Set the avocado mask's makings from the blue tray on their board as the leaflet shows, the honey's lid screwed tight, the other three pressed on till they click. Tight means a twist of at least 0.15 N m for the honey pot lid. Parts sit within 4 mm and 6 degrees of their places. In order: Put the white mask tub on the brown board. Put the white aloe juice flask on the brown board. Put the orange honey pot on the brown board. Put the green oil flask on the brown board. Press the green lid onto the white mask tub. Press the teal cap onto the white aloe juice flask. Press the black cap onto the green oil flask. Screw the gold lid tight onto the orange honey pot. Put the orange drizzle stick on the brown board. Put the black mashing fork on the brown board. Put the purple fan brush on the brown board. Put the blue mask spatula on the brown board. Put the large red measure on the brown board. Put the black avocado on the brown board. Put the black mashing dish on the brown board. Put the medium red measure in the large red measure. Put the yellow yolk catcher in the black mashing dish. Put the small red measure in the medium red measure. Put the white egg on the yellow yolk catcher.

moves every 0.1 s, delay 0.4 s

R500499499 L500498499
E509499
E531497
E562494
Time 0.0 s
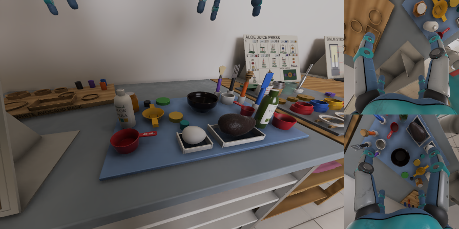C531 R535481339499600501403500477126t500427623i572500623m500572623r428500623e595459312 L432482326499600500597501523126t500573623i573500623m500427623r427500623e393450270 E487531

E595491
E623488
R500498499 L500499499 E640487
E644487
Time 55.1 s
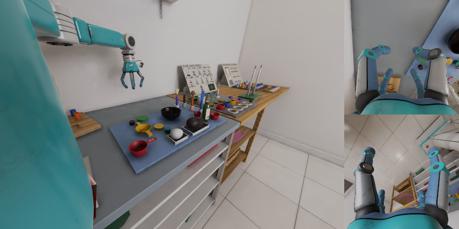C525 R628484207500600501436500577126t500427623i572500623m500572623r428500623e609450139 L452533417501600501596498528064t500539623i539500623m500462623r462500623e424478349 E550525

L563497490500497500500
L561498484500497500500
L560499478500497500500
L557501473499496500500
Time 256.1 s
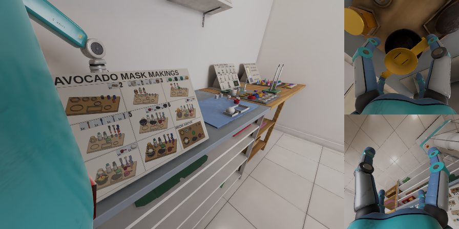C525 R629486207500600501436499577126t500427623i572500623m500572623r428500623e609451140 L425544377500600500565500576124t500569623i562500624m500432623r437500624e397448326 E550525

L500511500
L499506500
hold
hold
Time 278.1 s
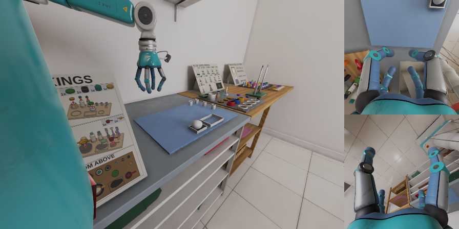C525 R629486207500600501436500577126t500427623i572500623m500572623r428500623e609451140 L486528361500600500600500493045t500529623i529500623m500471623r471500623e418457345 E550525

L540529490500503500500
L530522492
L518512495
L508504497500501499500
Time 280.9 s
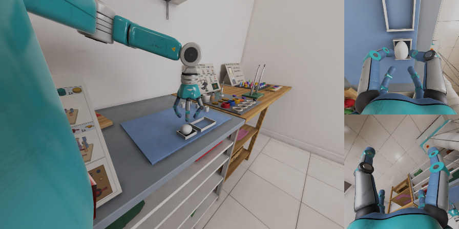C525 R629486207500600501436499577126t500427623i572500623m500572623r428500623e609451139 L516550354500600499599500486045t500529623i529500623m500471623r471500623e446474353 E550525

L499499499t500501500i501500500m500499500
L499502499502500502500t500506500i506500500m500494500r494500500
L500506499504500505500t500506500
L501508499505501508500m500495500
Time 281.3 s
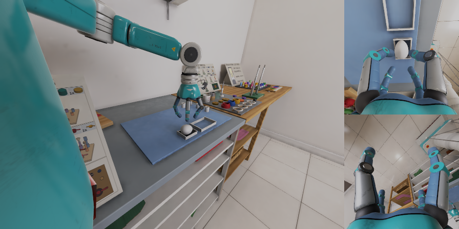C525 R629486207500600501436499577126t500427623i572500623m500572623r428500623e609451140 L516550354500600500599500486045t500529623i529500623m500471623r471500623e447474354 E550525

L500509498507501510500
L500511498507501510500
L500514498506501508500
L500516499503500505500
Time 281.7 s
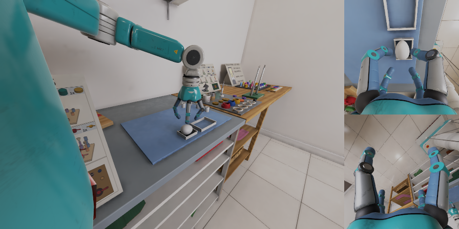C525 R629486207500600501436499577126t500427623i572500623m500572623r428500623e609451140 L516553354494600504599507485056t500535623i534500623m500466623r466500623e451476354 E550525

L500517499
L500514500
L499509500
L499504499
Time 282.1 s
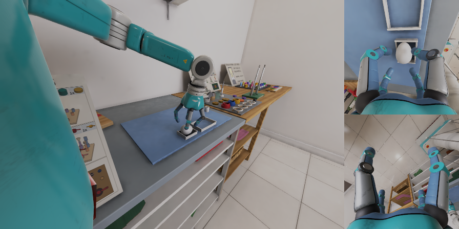C525 R629486207500600501436499577126t500427623i572500623m500572623r428500623e609451140 L516559354482598512597520486057t500535623i535500623m500465623r465500623e458480353 E550525

hold
hold
Lt500502500
Lt500496500i496500500m500504500r504500500
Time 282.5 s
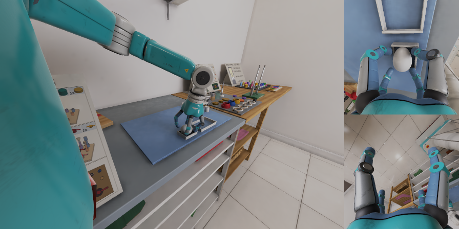C525 R629486207500600501436499577126t500427623i572500623m500572623r428500623e609451140 L516564354482598512597520486057t500534623i535500623m500465623r465500623e460482353 E550525

Lt500490500i489500500m500511500r511500500
Lt500497499i495500499m500505499r505500499
Lt500493498i489500497m500511497r511500497
Lt500492497i488500496m500512496r513500496
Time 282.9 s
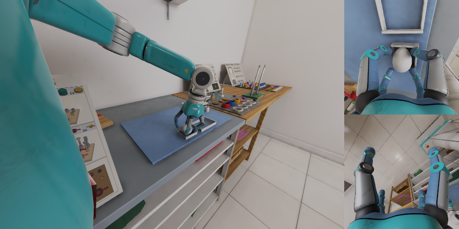C525 R629486207500600501436499577126t500427623i572500623m500572623r428500623e609451140 L516564354482598512597520486055t500534623i535500623m500465623r465500623e460482353 E550525

Lr512500496
hold
Li491500497
L499496500
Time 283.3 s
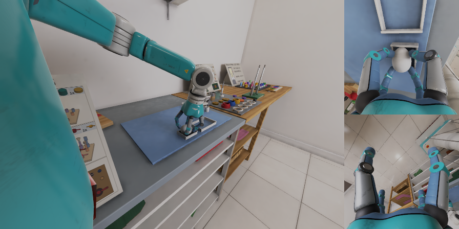C525 R629486207500600501436499577126t500427623i572500623m500572623r428500623e609451140 L516564354482598512597520486043t500528622i527500622m500472622r472500622e460483353 E550525

L499487500
L496476501500500499500
L483470504500498498500
L466470508499497497500
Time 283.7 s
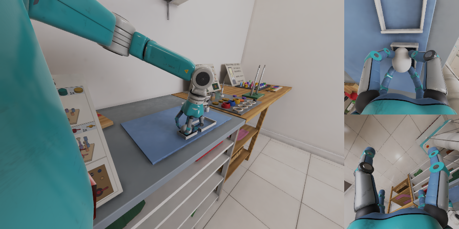C525 R629486207500600501436499577126t500427623i572500623m500572623r428500623e609451140 L516564354482598512597520486042t500527622i526500622m500472622r472500622e459482353 E550525

L452478512498496496500
L443487514498496496500
L439491515498496497500
L439491516498496497500
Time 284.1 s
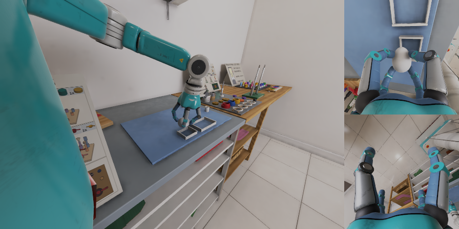C525 R629486207500600501436499577126t500427623i572500623m500572623r428500623e609451140 L509553356484598511598517488042t500527622i526500622m500472622r472500622e449475354 E550525

L440491516498496497500
L439491515498496497500
L439491515498496497500
L439490515498496497500
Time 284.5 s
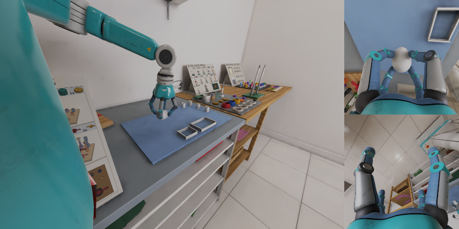C525 R629486207500600501436499577126t500427623i572500623m500572623r428500623e609451140 L484549362489599507599511494042t500527622i526500622m500472622r472500622e424466349 E550525

L440491516498496496500
L440491516498497497500
L442491515499497497500i490501497r510501497
L445492514499497497500
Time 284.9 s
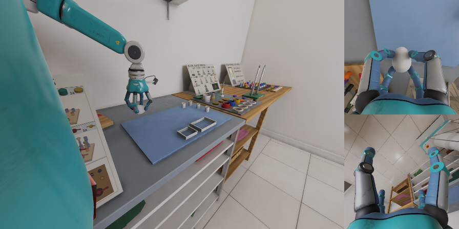C525 R629486207500600501436499577126t500427623i572500623m500572623r428500623e609451140 L458546369494600504600506499042t500527622i526500622m500472622r472500622e407455338 E550525

L456493511499497498500e489493486
L468494508499498499500i490501496r510501497
L483496504499499499500i490501496r510501497
Li490501496r510501497
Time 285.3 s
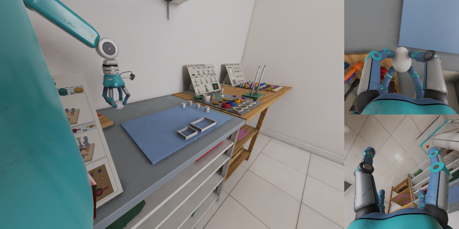C525 R629486207500600501436499577126t500427623i572500623m500572623r428500623e609451140 L433543375499600502600501504042t500527622i526500622m500472622r472500622e399447328 E550525

Li491501497r510501497
Li491501497r510501497
Li491501497r510501497
Li490501497r510501497
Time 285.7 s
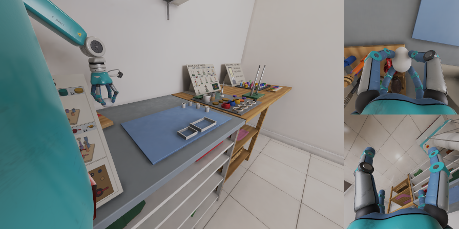C525 R629486207500600501436499577126t500427623i572500623m500572623r428500623e609451140 L424542377500600500600500506042t500527622i526500622m500472622r472500622e397446325 E550525

L501499500i490501497r510502497
L502499500i490502496r510502497
Li490502496r510502497
Li490502496r510502497
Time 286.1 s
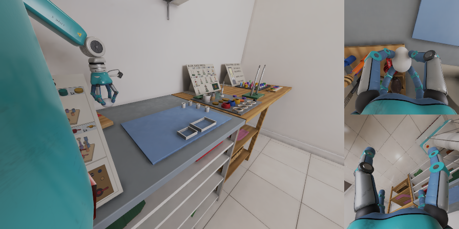C525 R629486207500600501436500577126t500427623i572500623m500572623r428500623e609451140 L425542377500600500600500506042t500527622i526500622m500472622r472500622e397446325 E550525

Li491502496r510502496
Li491502497r510502497
Li490502497r510502497 B498500500
Li490502497r510502497 B490500500
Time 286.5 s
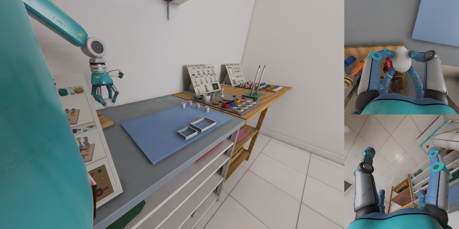C525 R629486207500600501436499577126t500427623i572500623m500572623r428500623e609451140 L425542377500600500600500506042t500527622i526500622m500472622r472500622e397446326 E550525

Li490502496r510502497 B479500501
Li490502496r510502497 B468500502
Li490502496r510502497 B458500503
Li491502497r510502497 B449500505
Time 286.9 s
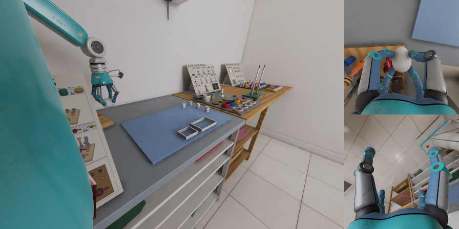C525 R629486208500600501436500577126t500427623i572500623m500572623r428500623e609451139 L425543377500600500600500506042t500527622i526500622m500472622r472500622e396446325 E550525

Li491502497r510502497 B442499506
Li490502497r510502497 B437499507
Li490502496r510502496 B434500505
Li490502496r510502497 B433500505
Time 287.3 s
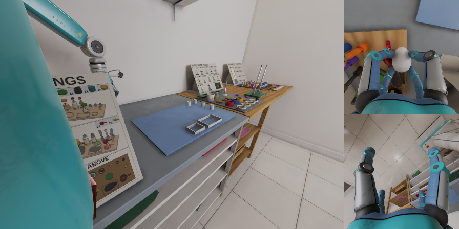C525 R629486207500600501436499577126t500427623i572500623m500572623r428500623e609451139 L425542377500600500600500506042t500527622i526500622m500472622r472500622e396446325 E550525

Li490502496m500509497r510502497 B433500506
Li490502496r510502497 B437500506
Li490502497r510502497 B443500506
Li490502497r510502497 B451500506
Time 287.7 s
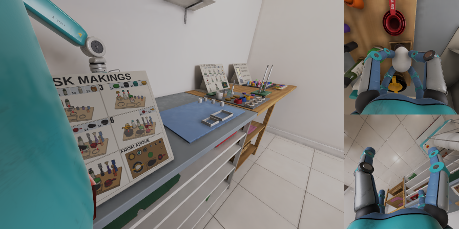C525 R629486207500600501436500577126t500427623i572500623m500572623r428500623e609451140 L425542377500600500600500506042t500527622i526500622m500472622r472500622e397446326 E550525

Li490502496r510502496 B459500506
Li490502496r510502497 B469500505
Li490502496r510502497 B481500505
Li490502496r510502497
